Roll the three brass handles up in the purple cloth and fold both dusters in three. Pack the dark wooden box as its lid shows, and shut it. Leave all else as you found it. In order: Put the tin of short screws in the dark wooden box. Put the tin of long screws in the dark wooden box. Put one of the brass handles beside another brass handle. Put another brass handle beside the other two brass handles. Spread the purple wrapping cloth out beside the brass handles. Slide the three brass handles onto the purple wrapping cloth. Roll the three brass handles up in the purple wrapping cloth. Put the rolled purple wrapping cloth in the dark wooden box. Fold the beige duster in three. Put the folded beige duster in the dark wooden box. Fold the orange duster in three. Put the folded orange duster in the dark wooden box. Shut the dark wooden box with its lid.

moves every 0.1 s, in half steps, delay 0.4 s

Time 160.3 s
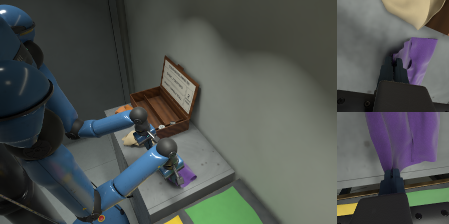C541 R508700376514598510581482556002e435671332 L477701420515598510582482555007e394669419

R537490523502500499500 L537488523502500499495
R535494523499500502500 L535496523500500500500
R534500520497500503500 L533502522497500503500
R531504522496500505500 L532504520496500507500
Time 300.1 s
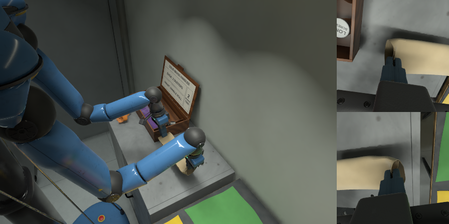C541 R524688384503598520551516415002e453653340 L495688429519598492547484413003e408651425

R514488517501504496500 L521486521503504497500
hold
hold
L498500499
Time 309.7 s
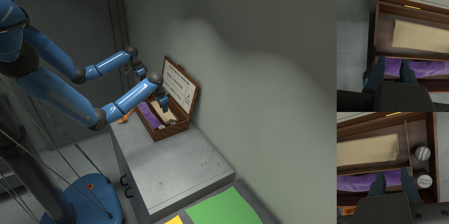C541 R494685474515596525547515413028e423648412 L464685532530595496540484410028e377646500

hold
hold
R487498496501486490500 L487500496507512496500
R474500495499474481500 L474500495517524492500
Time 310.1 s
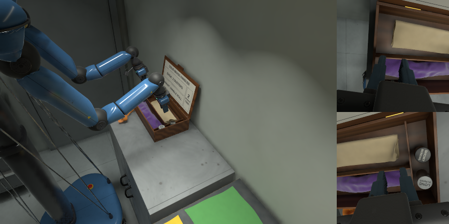C541 R494685474515596525547515413025e424648412 L464685532529596496540484410026e377646500

R467500492500470479500 L469498493519526491500
R467498490500468479500 L467496492518526489500
R467500490498470479500 L467498490518528489500
R467500492500470479500 L469500491519526491500
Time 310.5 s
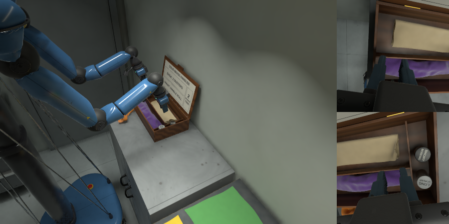C541 R492685473518595526553513416025e419651410 L462686531531595498534487407026e373649498

R468502495500470479500 L471500492519526493500
R468502495500470479500 L472500490517526492500
R468502495500470479500 L472500490517526491500
R466502494500470479500 L470500489517526491500
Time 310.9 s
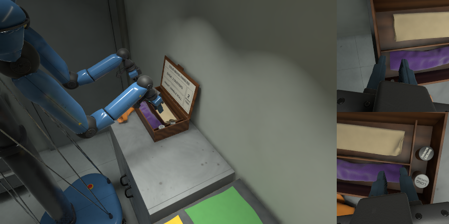C541 R485685472527591531573502431025e410655403 L455685530539592504513499401026e362653493

R466502494498470479500 L470500487517526491500
R466502496498470479500 L470500487517526491500
R466502496500470479500 L471502485519526491500
R466502496500470479500 L473502484519526491500
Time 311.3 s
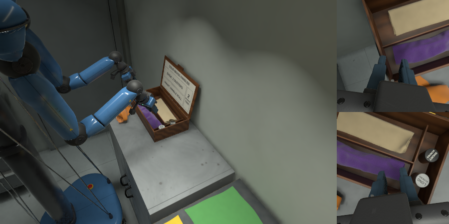C541 R478685471533587537586488450025e400657396 L449685527546588508493512401026e352656488

R464504496500470479500 L472500481517526491500
R462504495500470479500 L470500481517526491500
R462504495500470479500 L469502478517526491500
R462504495499470481500 L467504478517526491500
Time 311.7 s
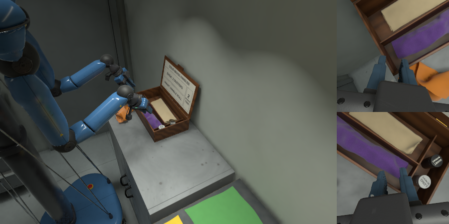C541 R470686470538581545592473472025e392658388 L442685524554584510475527407026e341658483

R460508494499470481500 L465506477517526491500
R458508494500470479500 L465508477517526492500
R458510494500470479500 L466508475517526492500
R460510494500470479500 L466508475517526491500
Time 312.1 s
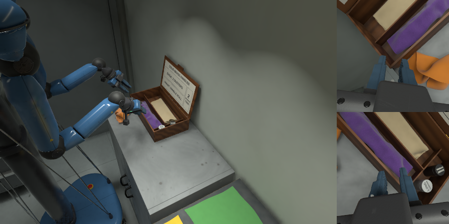C541 R461687469538575554590457496025e384657380 L435686519563577509458543420026e329657477

R457512496500470479500 L468508476517526491500
R457512496500470479500 L467510478517526491500
R459514498500470479500 L469512478519526491500
R461516499499470481500 L471512479519526491500
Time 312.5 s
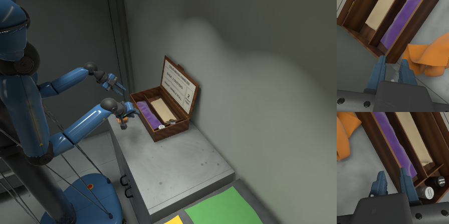C541 R453689467537570562582444514025e377655371 L428687515568573506447554435026e318655469

R463518499499470481500 L475514480517526491500
R462518501500470479500 L478516483517526491500
R463520504500470479500 L482516484517526491500
R465520504500470479500 L486516485517526491500
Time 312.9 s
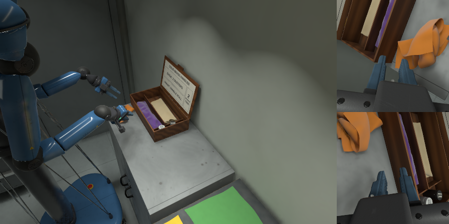C541 R443692467532564569566432532025e372653365 L420689510574567501441566455026e311652462

R467526507499470481500 L489522486517526492500
R470530510499472481500 L494524486517524492500
R469536512499474481500 L499530481517522492500
R469544514499474483500 L502538478515524492500
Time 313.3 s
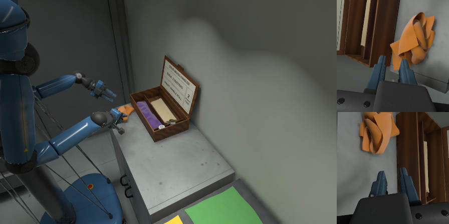C541 R435696467525560576546424545025e370651361 L416693506579562495439576476026e309650457

R470548516499472483500 L505540476515524492500
R472546517501474484500 L504538478514522494500
R483528509501484490500 L502524486509512497500
R495508503 L501508496
